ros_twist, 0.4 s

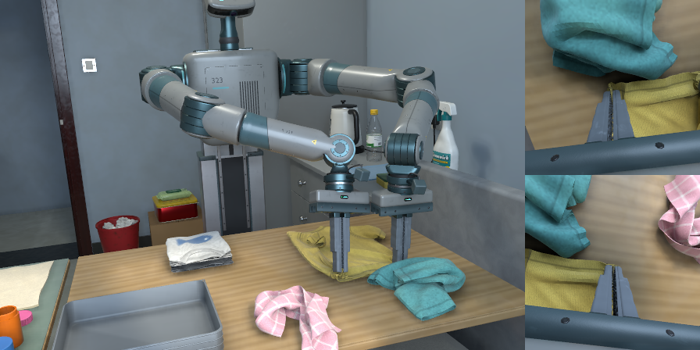R 735 112 29, 35 -14 -93, 7 -98 17, 4. L 723 261 16, 2 -3 -100, 5 -100 3, 3. Base. Camera 1679 -246 478, -95 20 -23, 21 98 -5

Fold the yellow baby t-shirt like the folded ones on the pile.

right_twist: {linear: {x: -0.004, y: -0.009, z: -0.008}, angular: {x: 0.56, y: 0.16, z: 0.00}}
right_gripper: {position: 0.005}
left_twist: {linear: {x: 0.000, y: 0.000, z: 0.000}, angular: {x: 0.00, y: 0.00, z: 0.00}}
left_gripper: {position: 0.005}
cmd_vel: {linear: {x: 0.000, y: 0.000}, angular: {z: 0.000}}
